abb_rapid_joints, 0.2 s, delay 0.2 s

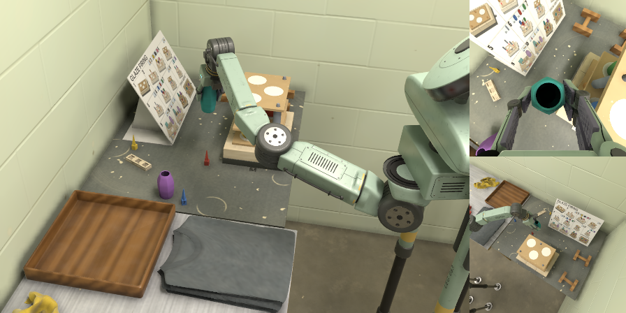R joints 23 99 69 51 97 84 -1, 695 -592 244, 13 -45 -88, -96 -28 0, 53. Torso joints 619. Base. Camera 758 1012 1158, -8 -80 -59, -100 8 3
MoveAbsJ [23.2,99.2,68.7,50.6,96.6,84.3,-0.7], vmax, fine, tool0;
g_MoveTo 52.7;
Set_torso [619.3];
Set_base [0.0,0.0,0.0];

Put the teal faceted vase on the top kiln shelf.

MoveAbsJ [24.5,106.1,65.6,55.4,91.6,91.5,-4.9], vmax, fine, tool0;
g_MoveTo 44.2;
